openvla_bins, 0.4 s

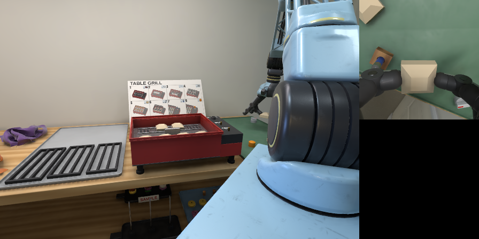R 447 -19 985, -4 94 35, -65 -29 70, 40, tips 0 -34 157, 30 101 175, 0 30 160, -30 95 176. Base. Camera 372, 0 -95 -30

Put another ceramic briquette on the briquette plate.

59 117 97 134 142 136 44 128 128 128 128 128 128 128 128 128 128 128 128 128 128 128
